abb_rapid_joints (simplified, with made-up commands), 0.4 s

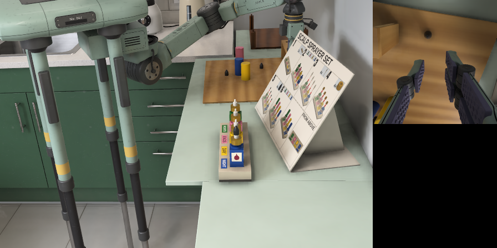R joints -21 108 76 80 -107 -107 135, 735 -205 1007, -1 0 -100, -32 -95 0, 30. Torso joints 603. Base. Camera -245 -1577 1585, 33 83 -44, 91 -40 -7
MoveAbsJ [-20.5,108.1,75.9,79.6,-106.7,-106.8,134.8], v10, fine, tool0;
g_MoveTo 29.5;
Set_torso [603.5];
Set_base [0.0,0.0,0.0];

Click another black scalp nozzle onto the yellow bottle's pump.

MoveAbsJ [-17.8,107.8,77.9,72.4,-104.1,-106.4,140.2], v100, fine, tool0;
